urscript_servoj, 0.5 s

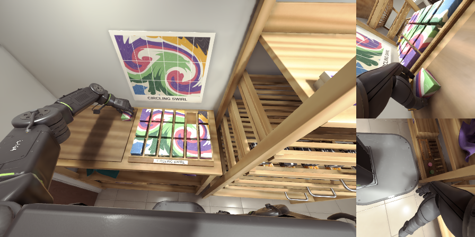R joints 11 20 -108 44 10 -22 63, 82 -216 512, -49 -34 -80, 66 46 -60, 81, tips 13 -10 103, 18 89 104, 3 90 105, -11 90 102, -24 88 86. L joints 66 39 -88 38 132 -63 -114, 597 322 891, 21 0 -98, 0 100 0, 30, tips 13 -10 105, 13 -68 106, 5 -36 60, -8 -34 53, -18 -33 48. Torso joints 827. Base. Camera 127 4 1488, 60 3 -80, 5 -100 0
servoj([0.1868, 0.3570, -1.8920, 0.7691, 0.1751, -0.3790, 1.0998]) # right
rq_move(0) # right
set_thumb([0.013, -0.010, 0.103]) # right
set_index([0.018, 0.089, 0.104]) # right
set_middle([0.003, 0.090, 0.105]) # right
set_ring([-0.011, 0.090, 0.102]) # right
set_little([-0.024, 0.088, 0.086]) # right
servoj([1.1473, 0.6857, -1.5384, 0.6642, 2.2962, -1.1072, -1.9914]) # left
rq_move(159) # left
set_thumb([0.013, -0.010, 0.105]) # left
set_index([0.013, -0.068, 0.106]) # left
set_middle([0.005, -0.036, 0.060]) # left
set_ring([-0.008, -0.034, 0.053]) # left
set_little([-0.018, -0.033, 0.048]) # left
set_torso([0.827])
set_base([0.000, 0.000, 0.0000])

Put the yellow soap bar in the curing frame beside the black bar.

servoj([0.1879, 0.3637, -1.8904, 0.7824, 0.1706, -0.3855, 1.1021]) # right
servoj([1.2843, 0.8032, -1.6383, 0.9861, 2.2654, -1.0214, -1.7696]) # left
rq_move(207) # left
set_thumb([0.014, -0.024, 0.103]) # left
set_index([0.014, -0.053, 0.104]) # left
set_middle([0.005, -0.036, 0.056]) # left
set_ring([-0.008, -0.034, 0.051]) # left
set_little([-0.017, -0.033, 0.045]) # left
set_torso([0.826])
